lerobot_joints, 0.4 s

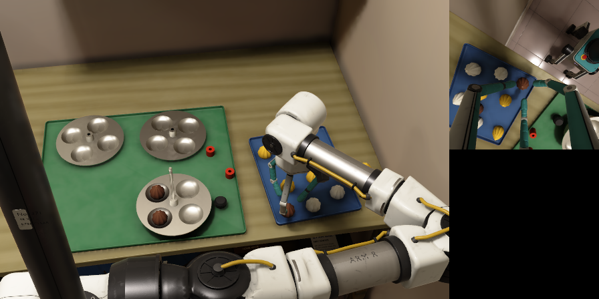R joints 83 85 -82 130 86 -88 -50, 432 -401 62, 0 0 -100, -9 100 0, 45, tips 0 -28 199, 25 15 200, -25 14 200. Torso joints 294. Base. Camera -328 -182 1164, 64 -6 -76, -8 -100 1
{"j1.pos": 82.7, "j2.pos": 84.6, "j3.pos": -82.0, "j4.pos": 130.5, "j5.pos": 86.4, "j6.pos": -87.8, "j7.pos": -49.6, "grip.pos": 26, "thumb_x.pos": 0.0, "thumb_y.pos": -28.4, "thumb_z.pos": 199.3, "index_x.pos": 25.5, "index_y.pos": 14.6, "index_z.pos": 199.7, "middle_x.pos": -24.7, "middle_y.pos": 14.2, "middle_z.pos": 199.7, "t1.pos": 293.8, "forward.pos": 0.0, "left.pos": 0.0, "turn_left.pos": 0.0}

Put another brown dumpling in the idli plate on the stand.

{"j1.pos": 82.2, "j2.pos": 84.7, "j3.pos": -82.3, "j4.pos": 130.5, "j5.pos": 85.7, "j6.pos": -87.3, "j7.pos": -49.6, "grip.pos": 25, "thumb_x.pos": 0.0, "thumb_y.pos": -28.1, "thumb_z.pos": 199.3, "index_x.pos": 25.8, "index_y.pos": 15.0, "index_z.pos": 199.7, "middle_x.pos": -25.1, "middle_y.pos": 14.3, "middle_z.pos": 199.6, "t1.pos": 293.8, "forward.pos": 0.1, "left.pos": -0.2, "turn_left.pos": 0.0}
